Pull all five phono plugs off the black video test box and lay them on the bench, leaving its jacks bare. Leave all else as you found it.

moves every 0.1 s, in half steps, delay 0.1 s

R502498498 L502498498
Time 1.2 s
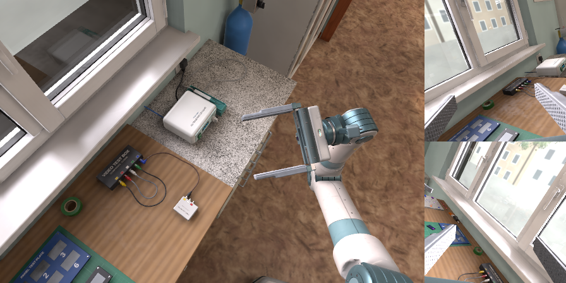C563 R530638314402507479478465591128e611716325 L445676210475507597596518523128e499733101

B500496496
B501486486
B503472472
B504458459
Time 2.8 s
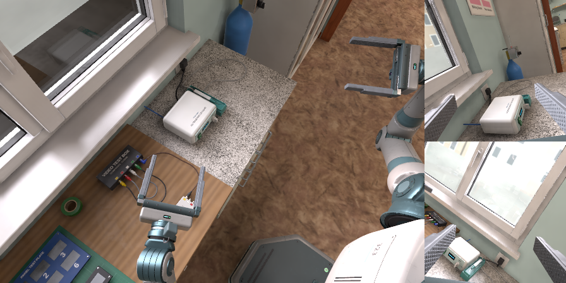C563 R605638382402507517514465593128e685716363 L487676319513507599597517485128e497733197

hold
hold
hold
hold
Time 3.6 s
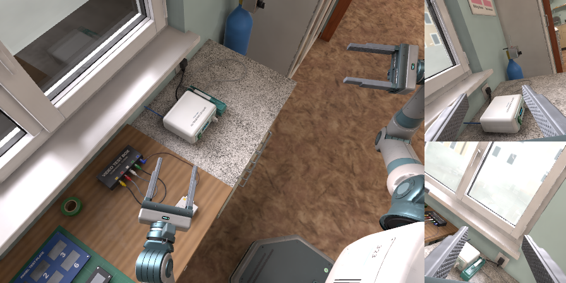C563 R604639384402508518514466593079e684716362 L487677319513508599598516486087e497733198

R398564555490512488460 L456524506483484475460
R379570540488512488466 L452526506481482471460
R370572521487514486500 L448526505480482469461
R364572500487514486500 L448526505480482469500
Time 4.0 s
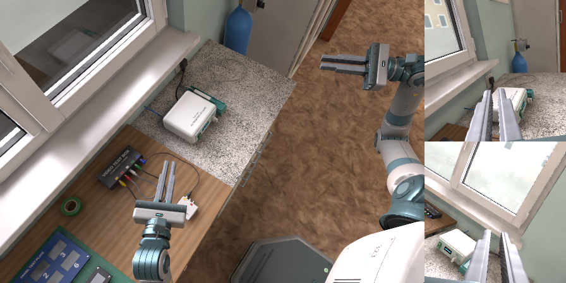C563 R589649393404515522517470594015e683717363 L480680321507515599600502493000e496732199

R363570484487514486500 L448526503480482469500
R363566469487514486500 L448526503481482471500
R363564461487512486500e436472550 L449526501479482471500
R365560451488512488500e410476552 L449526501479482471500
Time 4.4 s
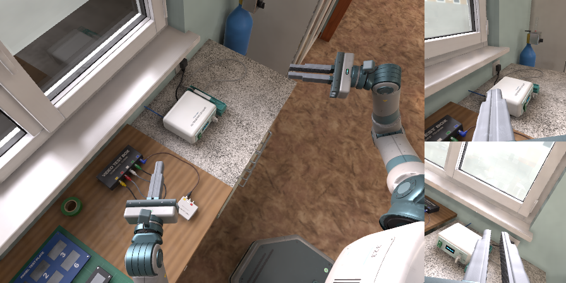C563 R568660391407524528522476595015e680713367 L472685322501524597599485503000e494730202

R366560444488512488500e381488549 L449524501480482469500
R367558438487514486500e353498544 L449526501480482469500
R369554434487514486500 L449524501480482469500
R370552430487512486500 L451524500480482469500
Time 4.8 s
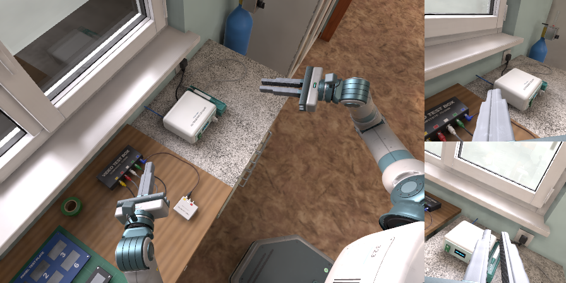C563 R547670384411533532527481594015e664711375 L464689322497535594595471514000e491727205

R369550426487512486500 L451524500479482471500
R371550423485512486500 L451524500479482471500
R372548421485512486500 L451524500479482471500
R374548419487512486500 L453526500480482469500
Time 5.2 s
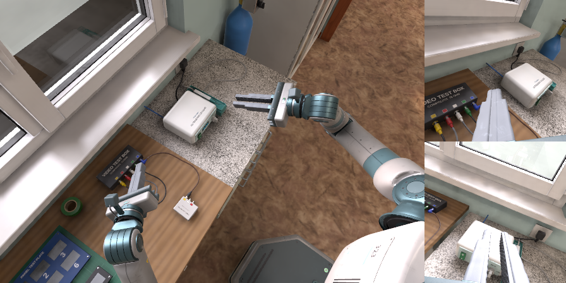C563 R527678374416542535532485594015e636714376 L457693323495546589587458526000e488722209

R376548416487512486500e342490469 L453526500480482469500
R377548414487512486500e363460484 L453526500480482469500
R380548416487512486500e380434499 L454524502479482471500
R380548416487512486500e384422500 L456524502479482471500
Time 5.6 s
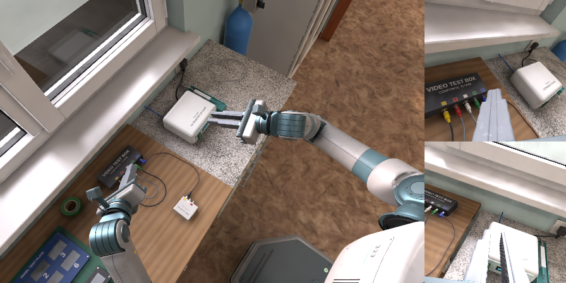C563 R505687360423552538538490592015e606711372 L448698323496557582575447540000e484716214

R381548415485512486500e386414496 L456524504479482471500
R381548415485512486500e384410488 L456526504481482471500
R383548413485512486500e385404482 L456526504480482469500
R383550413485512486500e385402471 L458526505481480471500
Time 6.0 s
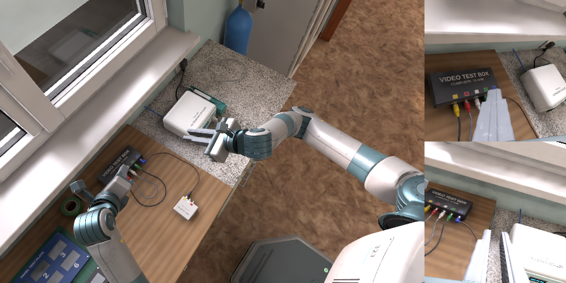C563 R489694349429559539543493590015e592701371 L442701324498565576563442551000e482711217

R383550413485512486500e386398463 L461528507479480471500
R383550413485512486500e386398451 L461528511479482471500
R383550413485512486500e388402439 L464530513478482469500
R383550415485512486500e390428418 L466530516480482469500
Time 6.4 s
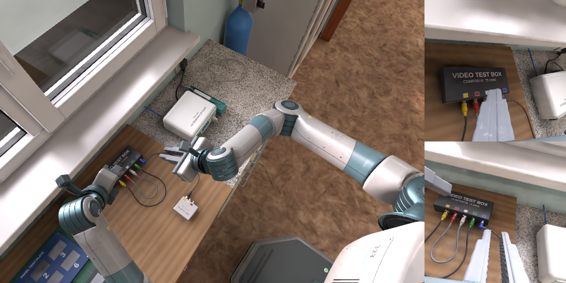C563 R471702336436566539549495587015e574686366 L436706326502572569548439563000e480705223

R383550415485512486500 L471532517481482471500
R383552415483512487500 L478532524481482471500
R386556419483512487500 L486534527481482473500
R399554437486510488500 L494530525481484475500
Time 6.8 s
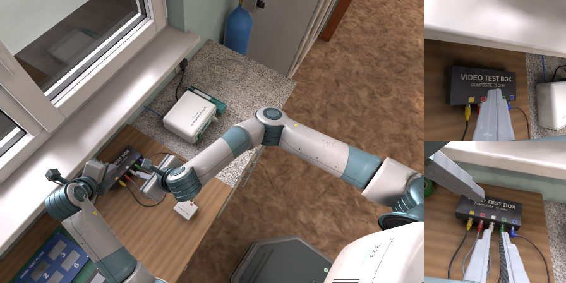C563 R452710323445574539555497584015e557677352 L431711329509578562532439573000e478696231

R417548456488508492500 L502524522484486480500
R447534475 L505514515
R474518488494502499500 L506506509
L505500503498498498500
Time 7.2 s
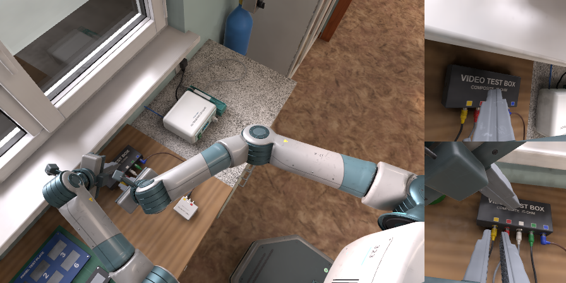C563 R440717316450578537558498581015e546676335 L430716332513582556520442579000e479689237

hold
hold
hold
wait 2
R504496499 L504496499
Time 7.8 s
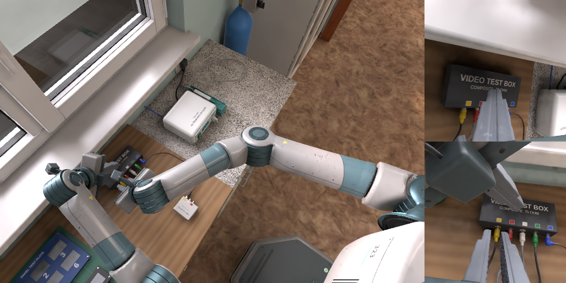C563 R439718316450579536558500581015e546676334 L430716332513582556520443580000e479688238

L506494501
R504496501
R504496501
R504496501
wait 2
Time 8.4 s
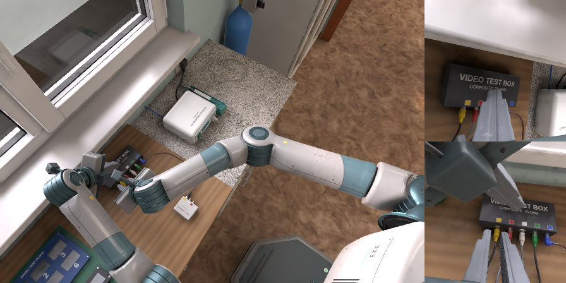C563 R439717316450579536558500581015e546676334 L430715332513582556520443580000e479688238

R494512511 L499518506
R487526521 L494536513
R482536524 L495550515
R483538521 L496550511
R486534515 L501548504
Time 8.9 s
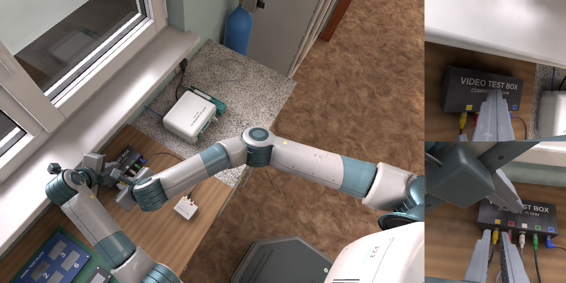C563 R437721319450579536558500581015e546678333 L429721334514582556519443580000e480689240

R492530510 L502546500
R495526507 L504536499
R495524507
hold
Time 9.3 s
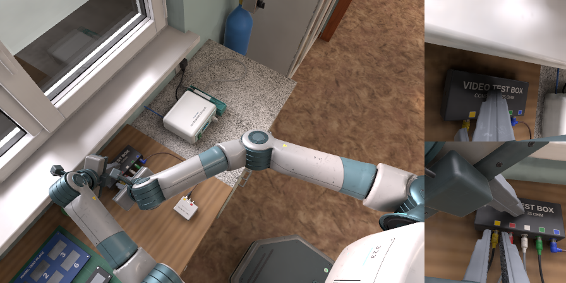C563 R436725320450579536558500581015e546679332 L429723334513581557520441579000e480690239

hold
hold
R500502502500500500484
hold
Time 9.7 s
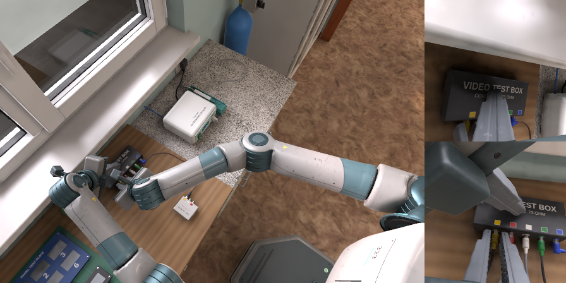C563 R435727320450579536558500581015e546680332 L429723334513581558520441578000e480690239

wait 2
R502500502
R508498497
R517498491
R525498483
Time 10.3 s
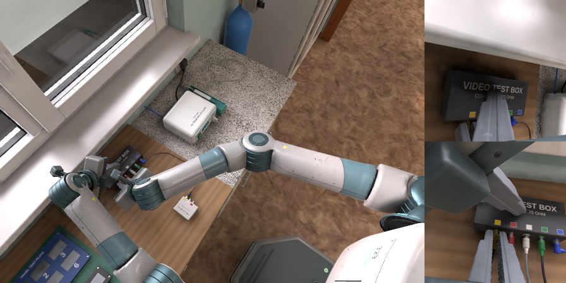C563 R435727320450578536558500581009e546681332 L429723334514581558520441578000e480690239

R536500473
R533504458
R520508452e494502487
R505514457e489490482
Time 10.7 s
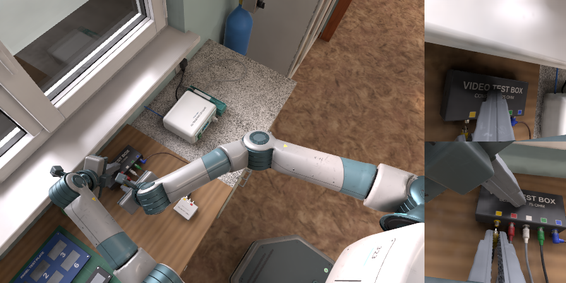C563 R439727317450578536558500581009e547682334 L429723334513581558520441578000e480690239

R500514467e487486484 Le510508512
R501512482e492490491
R501508494e495494497
hold
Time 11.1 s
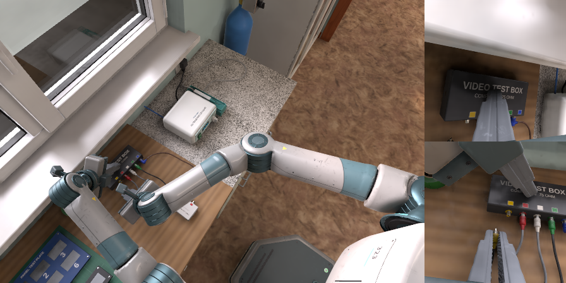C563 R440729311450579536558500581009e546681331 L429723334513581558520441578000e480690240

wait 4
R498502502
R499504504
hold
hold
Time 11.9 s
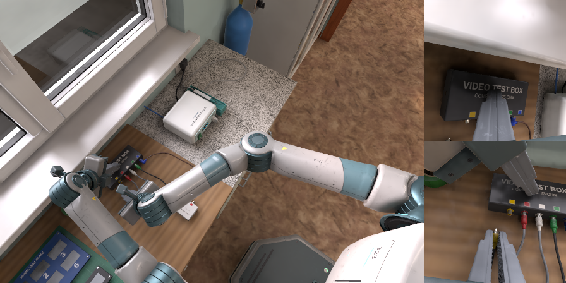C563 R440730311450579536558500581009e546680331 L429723334513581558520441578000e480690240

R499504504500500500510
R499504504500502500507
hold
hold
R500500500
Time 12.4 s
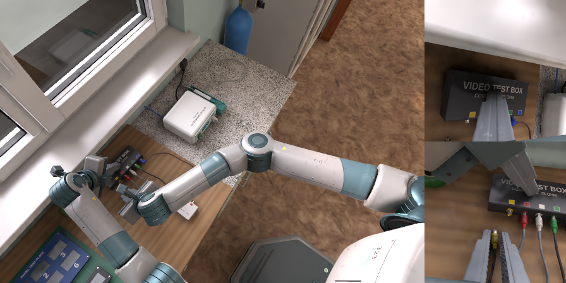C563 R440730311450579536559500581016e546681331 L429723334513581558520441578000e480690240

R498488500
R499472504
R503458528
R508456559
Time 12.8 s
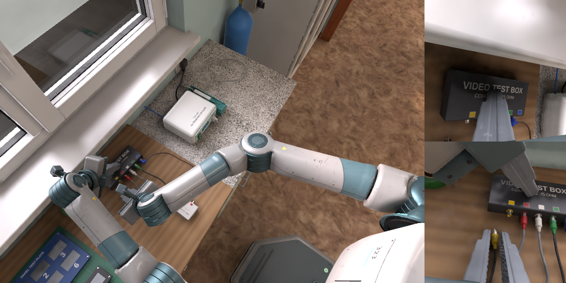C563 R440729311450579536559500581016e545680331 L429723334513581558520441578000e480690240

R506470582
R501486585
R493506566
R489520543
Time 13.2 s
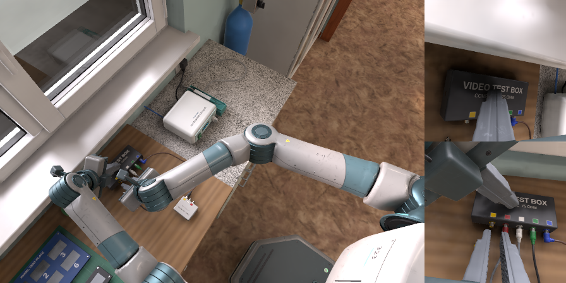C563 R440723322450579536559500581016e548677339 L429723334513581558520441578000e480690240

R490526524
R492526512
R495518505
R498512502
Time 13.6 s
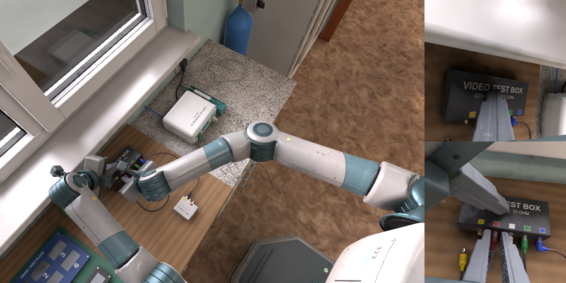C563 R439727326450579536559500581016e549678339 L429723334513581558520441578000e480690240

hold
R500504502500500500484
hold
hold
